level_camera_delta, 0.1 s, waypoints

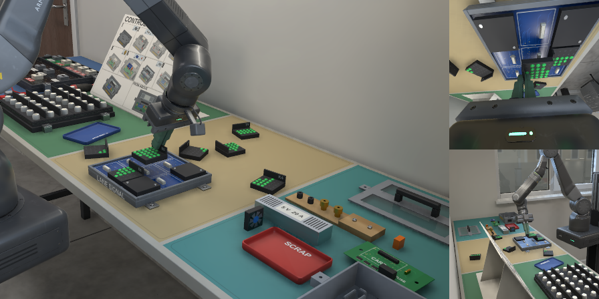R -130 425 1064, -34 85 39, -75 0 -67, 3. Base. Camera 1327, 2 38 93, 100 -5 0

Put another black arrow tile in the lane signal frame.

R500517499500501501497 B500501500
